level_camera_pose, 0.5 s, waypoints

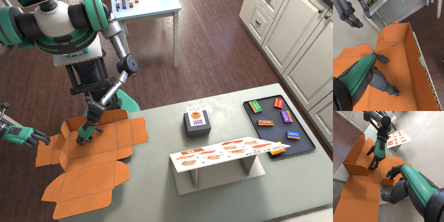R -604 793 324, 21 97 -12, 97 -22 -7, 52, tips 15 14 124, 24 80 126, 6 80 126, -10 40 66, -21 39 59. L -428 909 401, 3 100 0, 83 -2 55, 95, tips 15 7 124, 23 -101 125, 6 -104 125, -10 -40 66, -21 -39 59. Base. Camera 927, -3 86 52, 100 4 0
R349698331521597488597478493052t500500500i500500500m500500500r500500500l500500500 L393727350503600500583498555095t500500500i500500500m500500500r500500500l500500500 B500500500

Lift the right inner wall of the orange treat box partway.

R324716331550586488584448481052r500500499l500500499 L394732351507600505583491555093t500501500i500499500m499506502r500500499
